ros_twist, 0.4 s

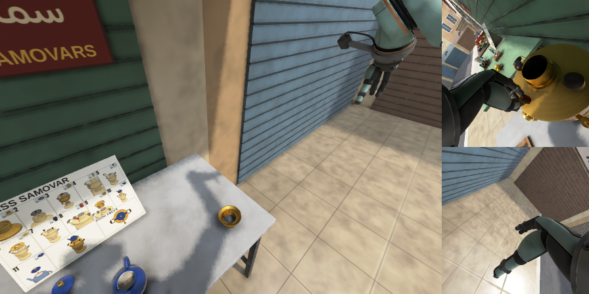R 520 -439 577, 0 0 -100, 50 -87 1, 81, tips 13 -10 103, 18 89 104, 3 90 105. L 227 766 248, 0 0 -100, 47 -88 0, 4, tips 13 -31 104, 21 -47 106, 5 -47 105. Base. Camera 109 -9 744, 80 -9 -60, -10 -99 1

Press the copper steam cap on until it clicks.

right_twist: {linear: {x: 0.000, y: 0.000, z: 0.000}, angular: {x: 0.00, y: 0.00, z: 0.00}}
right_gripper: {position: 0.081}
right_thumb: {thumb_x: 0.000, thumb_y: 0.000, thumb_z: 0.000}
right_index: {index_x: 0.000, index_y: 0.000, index_z: 0.000}
right_middle: {middle_x: 0.000, middle_y: 0.000, middle_z: 0.000}
left_twist: {linear: {x: 0.000, y: 0.000, z: -0.002}, angular: {x: 0.00, y: 0.00, z: 0.00}}
left_gripper: {position: 0.000}
left_thumb: {thumb_x: -0.002, thumb_y: 0.004, thumb_z: -0.001}
left_index: {index_x: 0.000, index_y: 0.000, index_z: 0.000}
left_middle: {middle_x: 0.000, middle_y: 0.003, middle_z: -0.003}
cmd_vel: {linear: {x: 0.000, y: 0.000}, angular: {z: 0.000}}
